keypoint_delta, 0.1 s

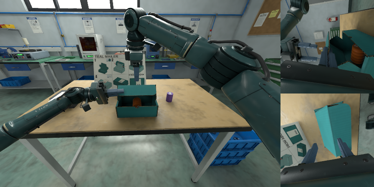R -18 147 438, -1 97 23, 5 23 -97, 60. L -88 213 384, 99 -3 11, -1 94 34, 2. Base. Head -3 30. Camera 1221, 0 50 87, 100 0 0

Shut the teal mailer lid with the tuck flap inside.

R501525497499506490499499489 L500512506500487500500499496 B500500500 E499500
